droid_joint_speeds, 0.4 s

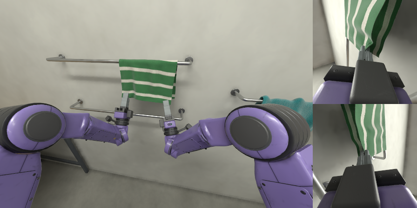R joints 137 -8 23 106 -131 -133 109, 595 -48 1116, 69 15 71, -73 13 67, 2. L joints 134 3 13 100 -144 -130 130, 640 158 1137, 63 -11 77, 76 -13 -64, 2. Torso joints 631. Base. Head 0 30. Camera 141 0 1372, 87 0 -50, 0 -100 0

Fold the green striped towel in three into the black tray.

[0.14, -0.01, 0.05, 0.14, 0.03, 0.15, -0.06, 1.00, 0.18, -0.04, -0.05, 0.21, -0.01, 0.16, -0.05, 1.00, 0.000, 0.000, 0.000, 0.000, 0.00, 0.00]
